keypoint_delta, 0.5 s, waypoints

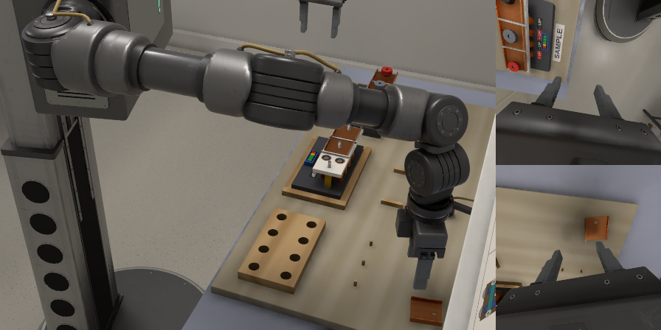R 279 866 873, 0 100 1, -5 1 -100, 64. L 162 759 1544, 0 100 0, -93 0 38, 63. Base. Camera 949, 0 60 80, 100 1 0

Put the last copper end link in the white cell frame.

R514526457514501496486499500 L502501500498499501498500501
